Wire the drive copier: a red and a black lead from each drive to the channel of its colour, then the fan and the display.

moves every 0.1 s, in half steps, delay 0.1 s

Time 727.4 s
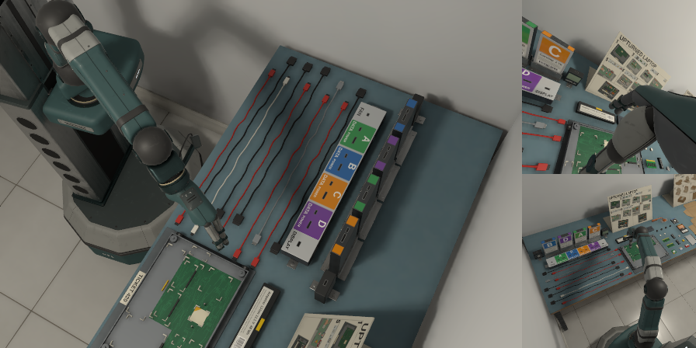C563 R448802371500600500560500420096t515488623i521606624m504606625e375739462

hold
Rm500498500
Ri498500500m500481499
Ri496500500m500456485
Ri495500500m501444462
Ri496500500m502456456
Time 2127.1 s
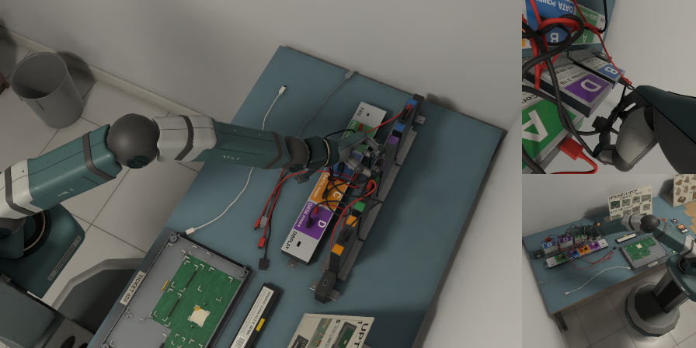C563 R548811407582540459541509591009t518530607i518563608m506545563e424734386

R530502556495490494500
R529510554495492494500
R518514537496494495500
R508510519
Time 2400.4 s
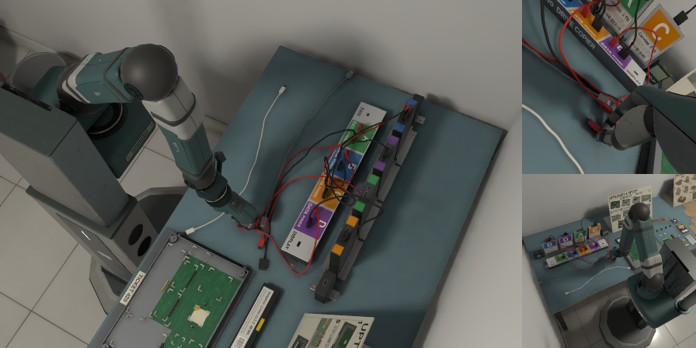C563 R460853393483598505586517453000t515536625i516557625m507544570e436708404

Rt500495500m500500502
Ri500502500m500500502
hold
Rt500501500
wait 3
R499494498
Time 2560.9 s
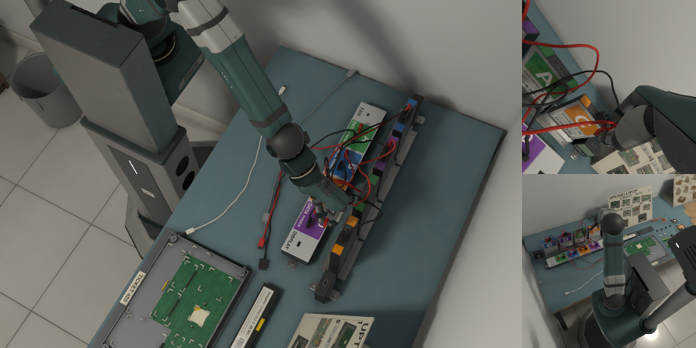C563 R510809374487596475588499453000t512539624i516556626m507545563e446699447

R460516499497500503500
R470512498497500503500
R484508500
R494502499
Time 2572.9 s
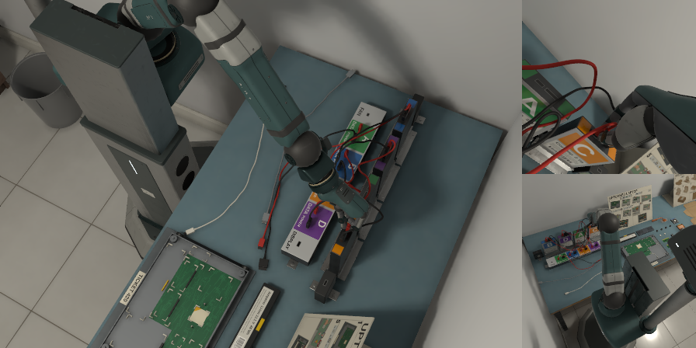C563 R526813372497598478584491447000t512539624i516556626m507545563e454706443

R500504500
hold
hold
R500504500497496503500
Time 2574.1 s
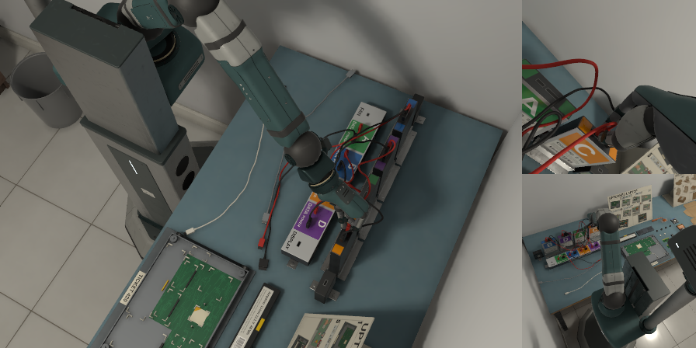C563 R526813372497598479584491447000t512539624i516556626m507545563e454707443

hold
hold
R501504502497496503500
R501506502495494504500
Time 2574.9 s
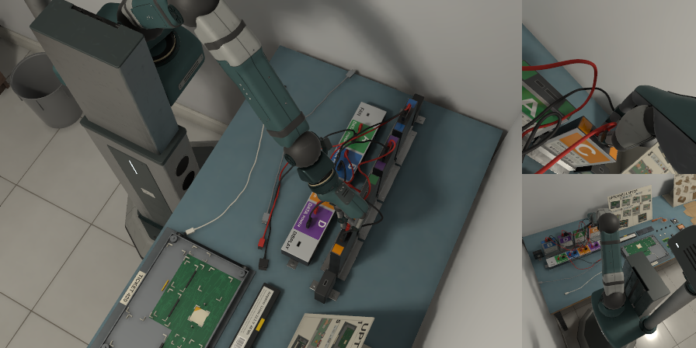C563 R525813372498598480583491445000t512539624i516556626m507545563e454707443

R501506502497494503500
hold
hold
R501504502497496503500
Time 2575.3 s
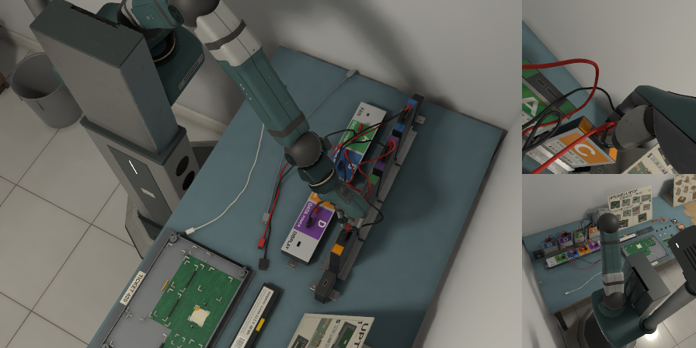C563 R526813372497598478585491447000t512539624i516556626m507545563e454707443

R503504503495494504500
R498504501502502499500
R497504500509512495500
R500504500506508498500
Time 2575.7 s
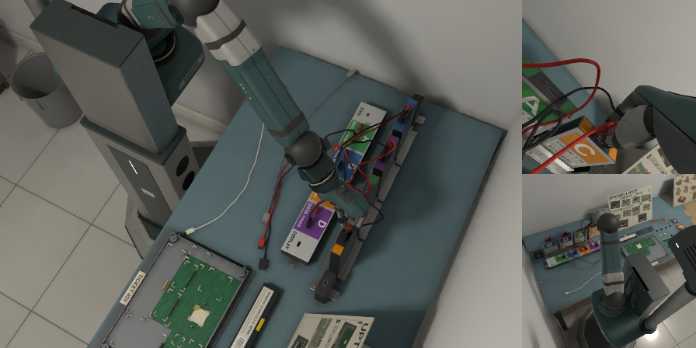C563 R526813372498598480584491446000t512539624i516556626m507545563e454706443

R501506502498498501500
R501506502497496503500
hold
hold
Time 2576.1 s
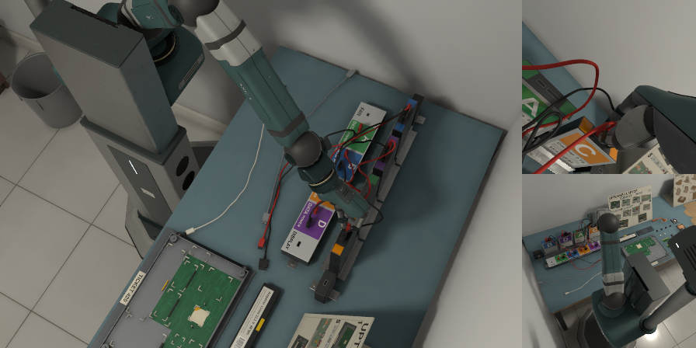C563 R526813372497598479584491447000t512539624i516556626m507545563e454707443

R501504502497494503500
R503506503495492504500
R500506503502502499500
R497504500509512495500
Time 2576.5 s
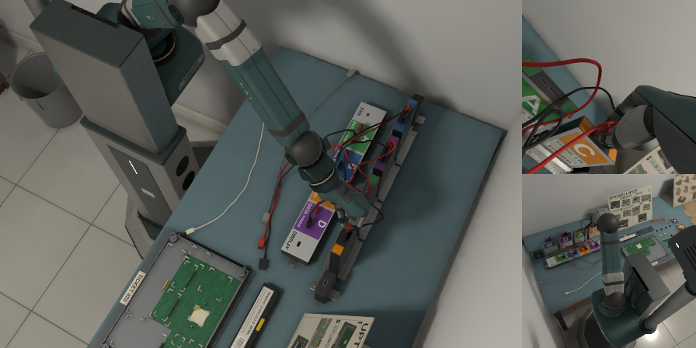C563 R526814373497597477585491448000t512539624i516556626m507545563e454707443

R499504498506508498500
R501506502500498503500
R501506502497496503500
R501504502498498501500
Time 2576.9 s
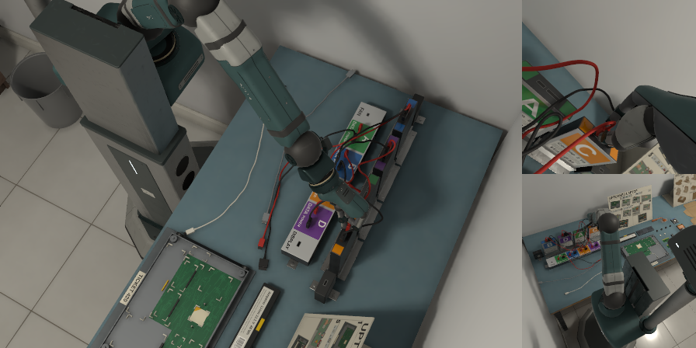C563 R526814373497598479584491447000t512539624i516556626m507545563e454707443

hold
hold
R501506502497496503500
R503506503495492504500
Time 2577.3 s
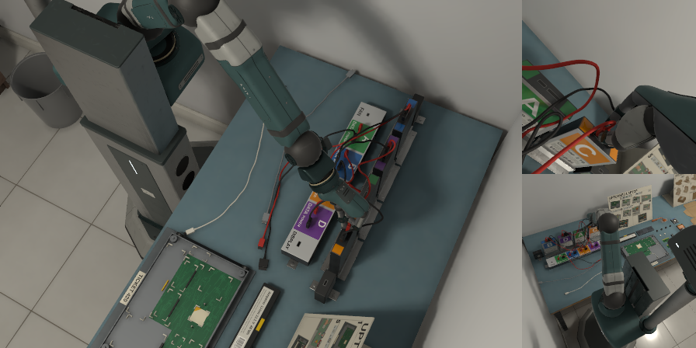C563 R526814373497597478585491448000t512539624i516556626m507545563e454707443

R500504503502502499500
R497504500509512495500
R499504498506508498500
R501504502498498501500
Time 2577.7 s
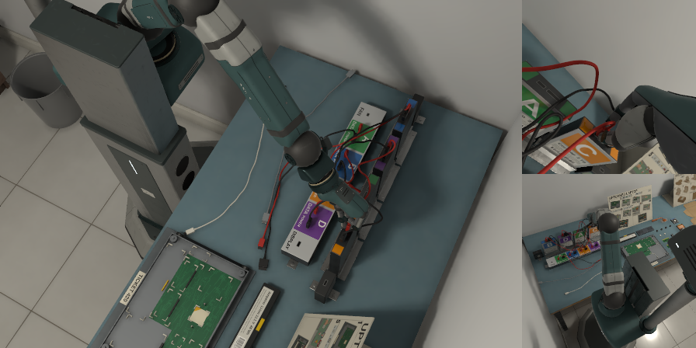C563 R526814373498598480583491445000t512539624i516556626m507545563e454707443

R501506502497494503500
hold
hold
R501502502
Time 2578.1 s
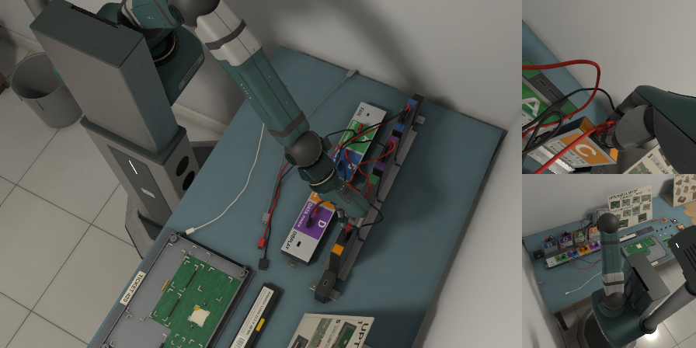C563 R526814373497598478585491448000t512539624i516556626m507545563e454707443

R501500502
R501500502
R501498502
hold
R501500504
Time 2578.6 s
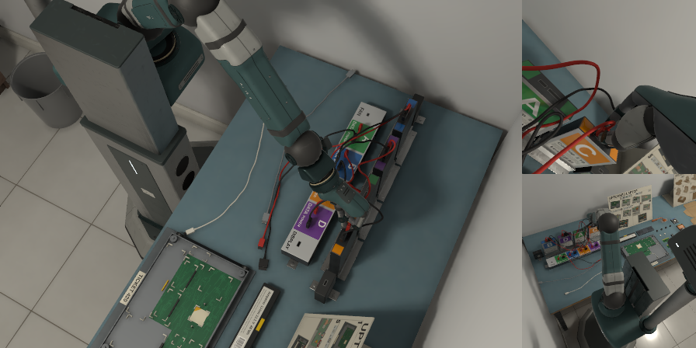C563 R526813373497598479585491448000t512539624i516556626m507545563e454706443

R501502504
R501504502
R501506502
R501506502
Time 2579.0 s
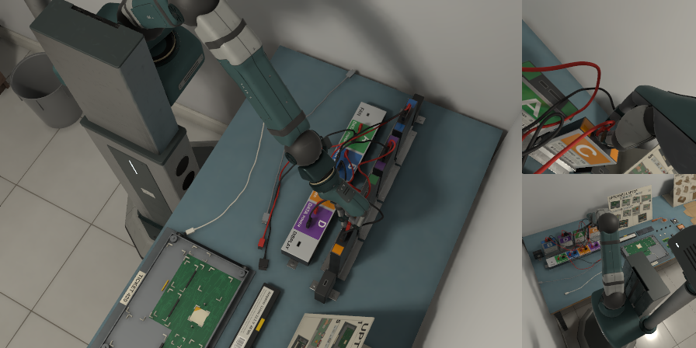C563 R526813373497598479585491448000t512539624i516556626m507545563e454706443

R501508502
hold
hold
R500508500
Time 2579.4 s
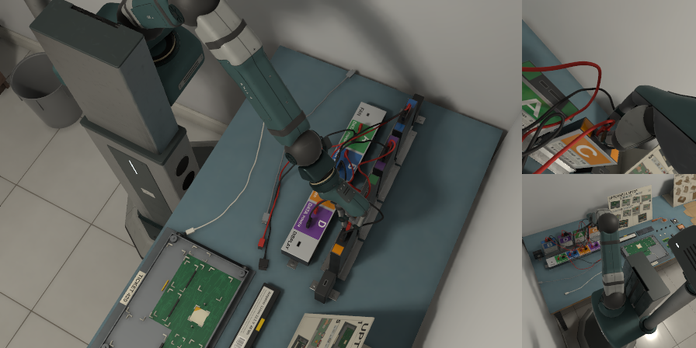C563 R526814373497598479585491448000t512539624i516556626m507545563e454707443

R499508498
R497508497
hold
R499508498
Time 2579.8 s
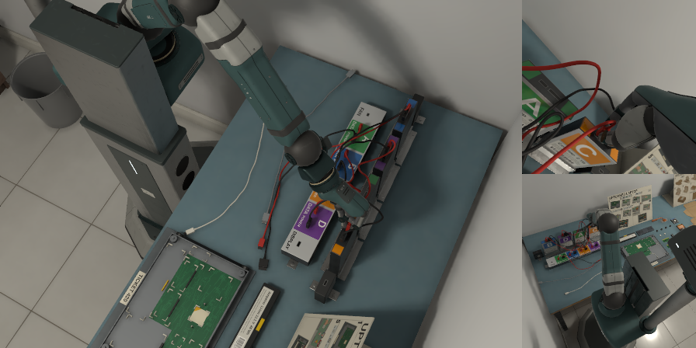C563 R526814373497598478585491448000t512539624i516556626m507545563e454707443

R499508498
R497510497
hold
hold
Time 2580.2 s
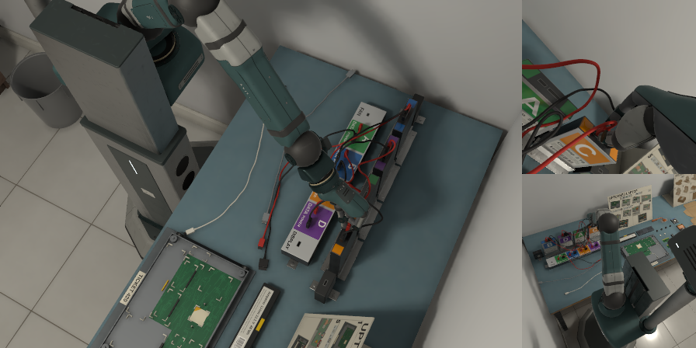C563 R526814373497598478585491448000t512539624i516556626m507545563e454707443

R499504498
R499498498
R500496500
R501496502
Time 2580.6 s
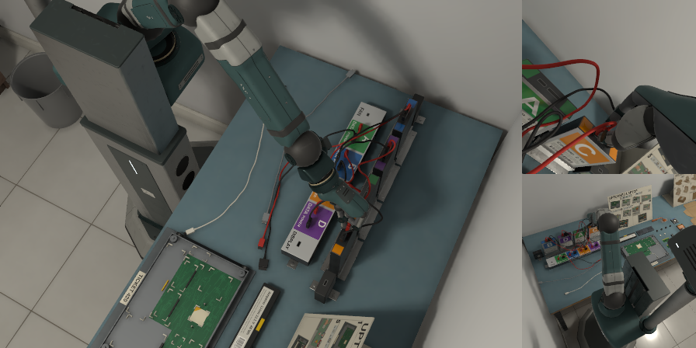C563 R526813372497598479585491447000t512539624i516556626m507545563e454706443

R501498502
R500502500
hold
hold
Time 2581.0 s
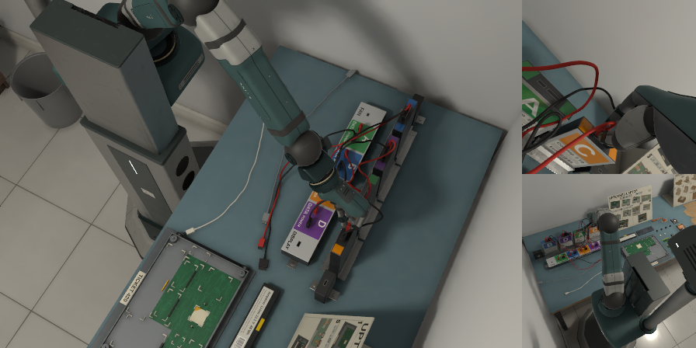C563 R526813373497598479585491448000t512539624i516556626m507545563e454706443

hold
R498504501
R498506501
R500508500
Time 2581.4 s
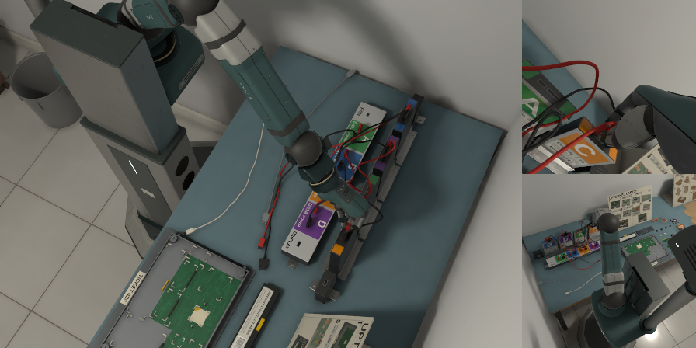C563 R526813373497598478585491448000t512539624i516556626m507545563e454706443

hold
hold
R500502500
R500498500
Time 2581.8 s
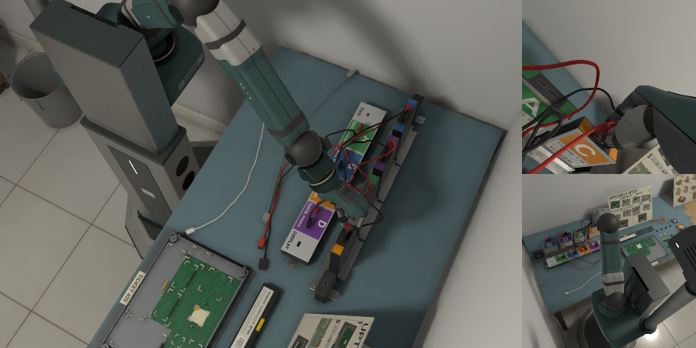C563 R526813373497598478585491448000t512539624i516556626m507545563e454706443

hold
R499498498
R499500498500500500500
hold
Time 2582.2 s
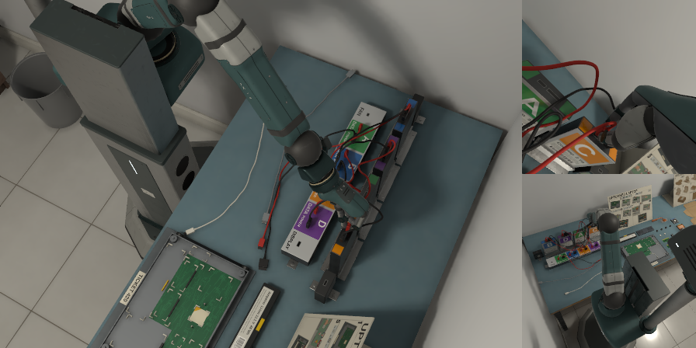C563 R526813372497598479585491447000t512539624i516556626m507545563e454706443

hold
R500502500
R500504500
R500506500
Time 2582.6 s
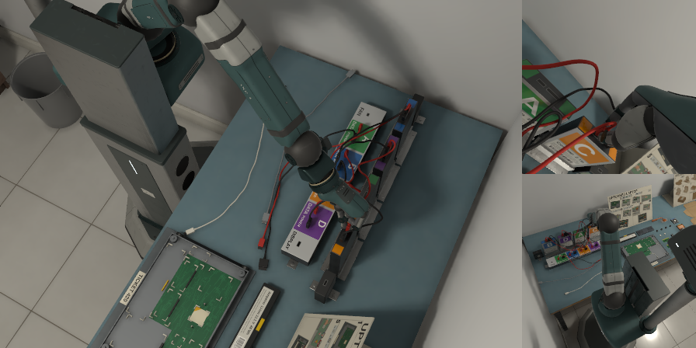C563 R526813372497598479585491447000t512539624i516556626m507545563e454707443

R500506500
hold
R499506498
hold
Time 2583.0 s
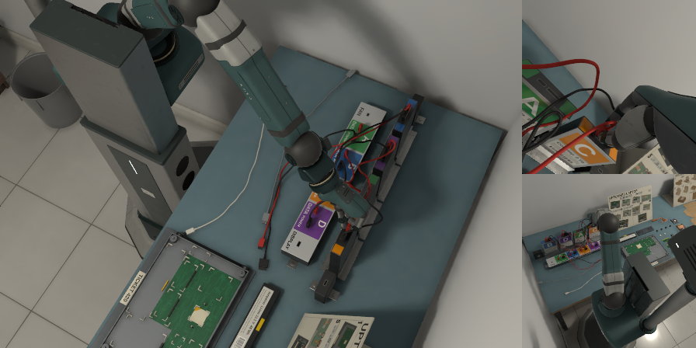C563 R526814372497598478585491448000t512539624i516556626m507545563e454707443

hold
R500506500
R500506500498498501500t504513496i502487495
hold
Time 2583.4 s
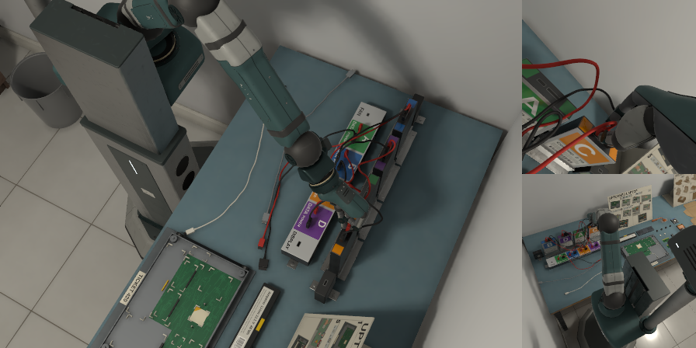C563 R526814372497597478585491448000t512539624i516556626m507545563e454707443

hold
R497506500503504500500
R496506498506508498500
R496506495507510496500
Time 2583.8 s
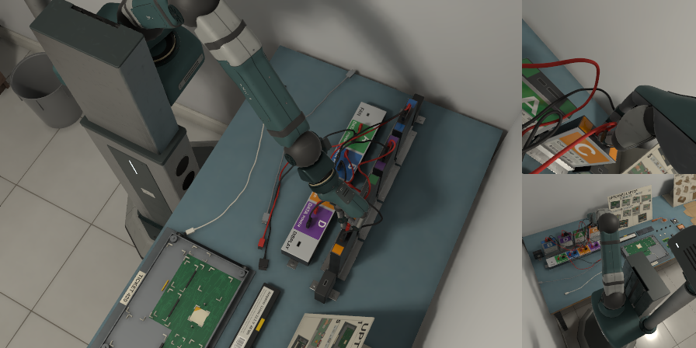C563 R525814372497598479584491446000t512539624i516556626m507545563e454707443

R499506496507508496500
R500508497503502500500
R500508500498496501500
R500508503497496503500
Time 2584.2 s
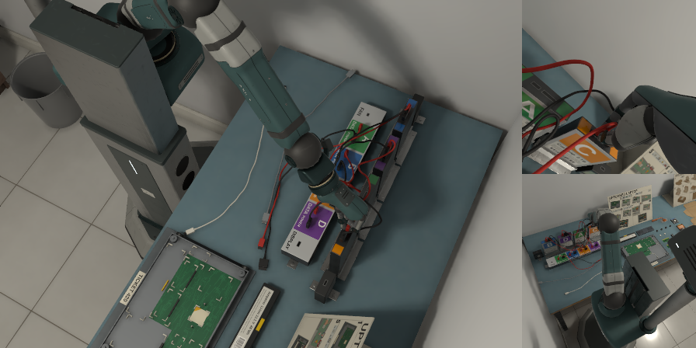C563 R526813372498598481583491444000t512539624i516556626m507545563e454707443

hold
hold
hold
R499508498498498501500t504516495i502485495
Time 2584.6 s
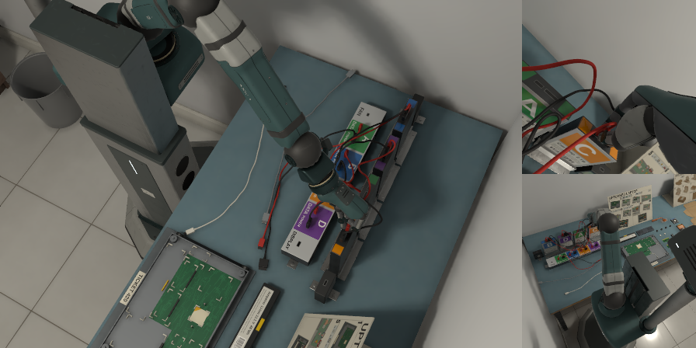C563 R526814372497598480583491445000t512539624i516556626m507545563e454707443

Ri503485494
R500510500
Rt505517494i503484494
R497510497504504499500
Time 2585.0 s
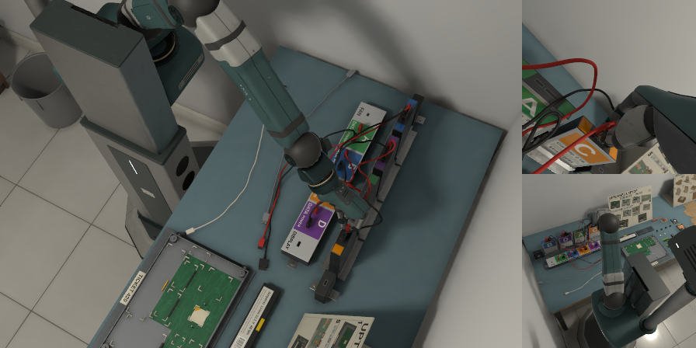C563 R526814372497598479584491446000t512539625i517555626m507545563e454707443

R496510495507508496500
R496510495507510496500
R497512497507508496500
R499512498503502500500
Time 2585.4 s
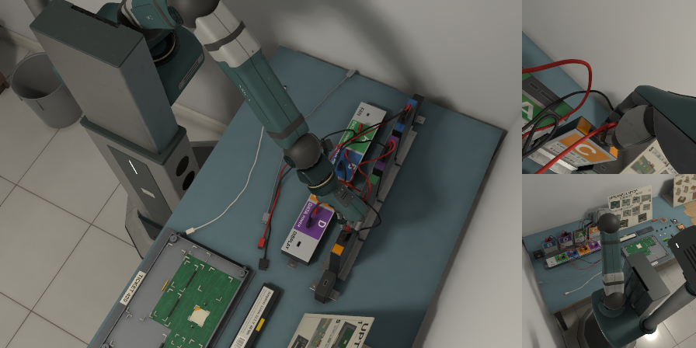C563 R525813372499599484580491441000t512539624i517556626m507545563e454707442

R500514500500498503500
R501514502500496503500
R498514501498498501500
R497514500498498501500
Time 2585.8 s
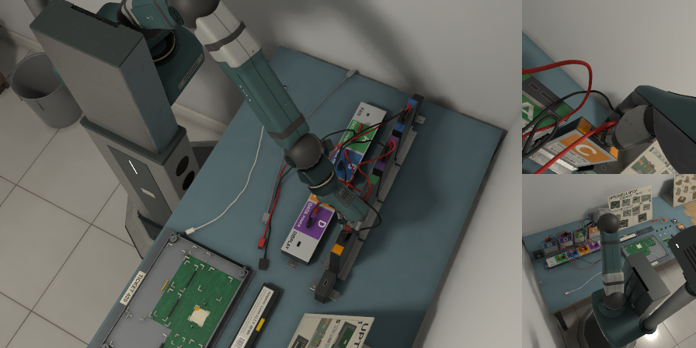C563 R525814372499598483581491442000t512539624i517556626m507545563e454707443

hold
hold
R500512500500498503500t504515495i502485494
R501510502498496504500t504514495i502486494
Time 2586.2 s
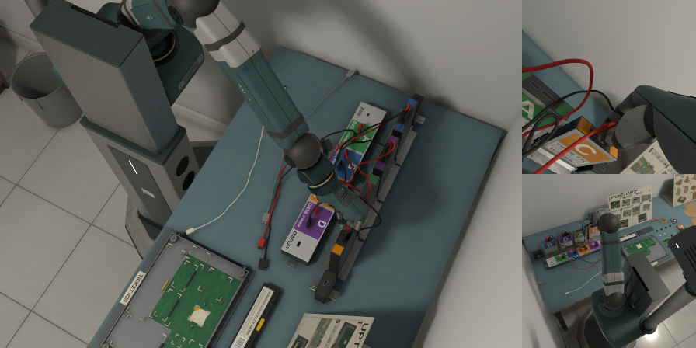C563 R525814372498598482582491443000t512539624i517556626m507545563e454707443

R501508502498494504500t504513496i501487495
R501506502497494503500
R501504502497494503500t504512496i501488496
R501502502497494503500
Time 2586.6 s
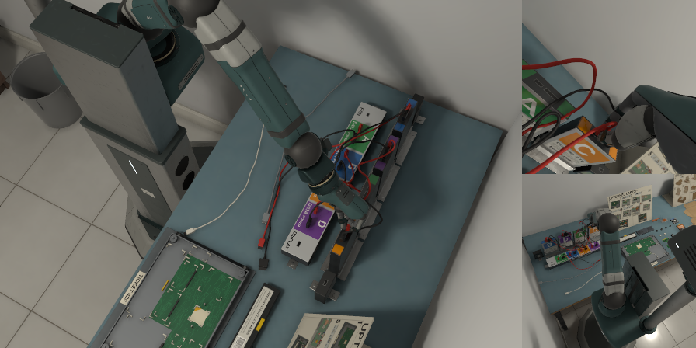C563 R526813372497598479584491447000t512539625i516556626m507545563e454707443

hold
R500502500i501488496
Rt503511497
hold
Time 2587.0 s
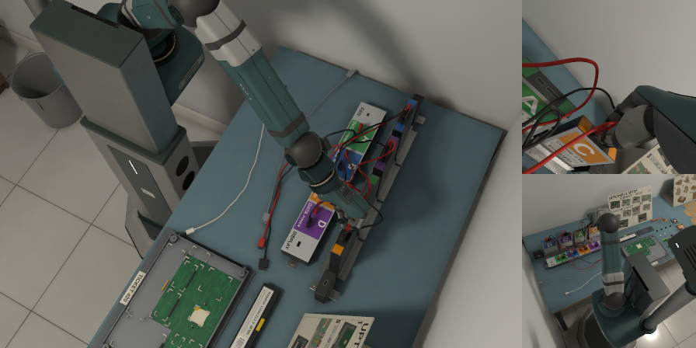C563 R526813372496598478585492448000t512539624i516556626m507545563e454707443

Ri502489496
R500502500498498501500t504510497i502491497
Rt503509497i501492497
R501502502498496501500t503508498m500499501
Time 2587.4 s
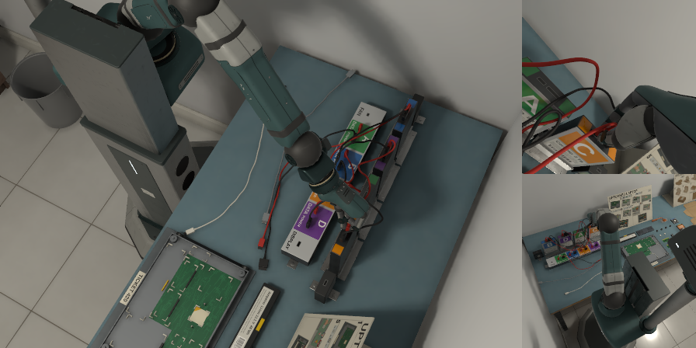C563 R526813372496597478585492449000t513538625i517556626m507545563e454707443

R501502502497496503500i501493498m500499502
Ri501493498
R500502500498498501500t503508498m500500502
R501502502497496503500t503507498i501493498m500500502
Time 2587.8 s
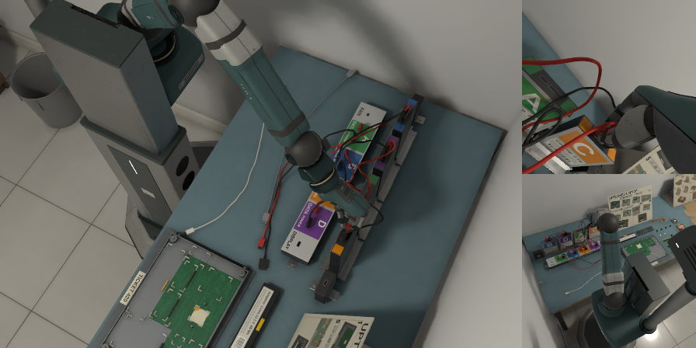C563 R526813372496597476587492451000t512538625i516556626m507544565e454707443

hold
R501502502498498501500m500500502
R500502500
hold
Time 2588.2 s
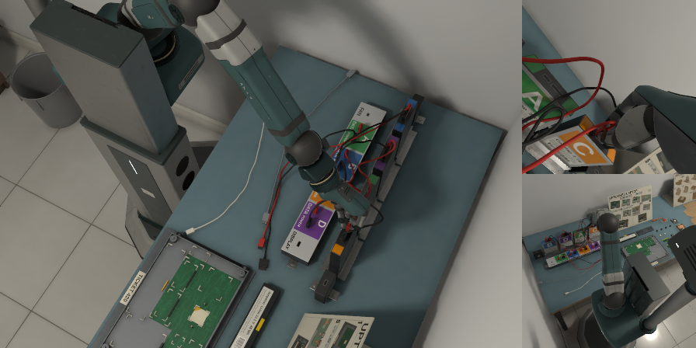C563 R526813372495597475588492453000t513539625i516557626m507544567e454706443

hold
R500500500t503510497i501490497
Rt503512496i502488496m500500498
R500498500m500500497
